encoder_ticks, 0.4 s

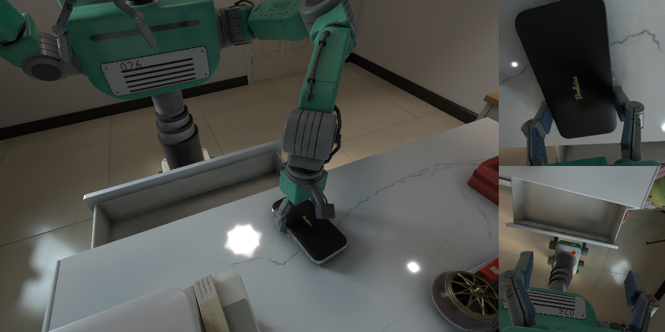R joints 151 14 61 93 -32 -85 60, 395 -68 1074, 0 0 -100, 0 -100 0, 116. L joints 106 19 58 68 -65 -72 50, 631 190 760, 0 0 -100, 16 -99 0, 81. Torso joints 133. Base. Camera 908 -3 1220, -69 23 -68, 36 93 -5
3771,2209,2745,3102,1686,1077,2727,116,3259,2262,2707,2824,1312,1225,2617,81,133,0,0,2048

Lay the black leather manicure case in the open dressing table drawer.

3771,2210,2745,3103,1686,1077,2728,116,3285,2269,2712,2848,1320,1209,2591,60,133,0,0,2048
